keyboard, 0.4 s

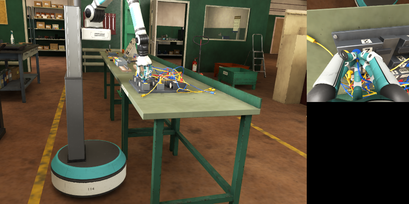R -45 306 1727, 9 99 12, 67 -15 72, 7, tips 0 -13 147, 12 -2 147, 5 8 149, -7 9 149, -14 -1 147. Base. Camera 1259, 1 26 96, 100 -4 0

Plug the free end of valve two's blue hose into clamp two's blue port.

> a1 r2 s2 thumb 0 -13 7 index 4 -1 2 middle 8 13 8 ring -7 9 5 little -8 0 3
